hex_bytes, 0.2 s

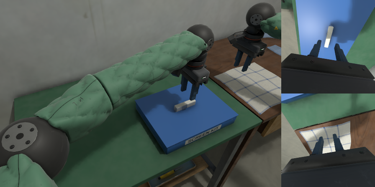R 411 476 691, 0 100 0, -44 0 90, 32. L 165 483 538, 0 100 0, -44 0 90, 45. Camera 608, -1 67 74, 100 2 0

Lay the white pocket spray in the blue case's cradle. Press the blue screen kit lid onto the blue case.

800800800800800800B588037FD69B800800800982
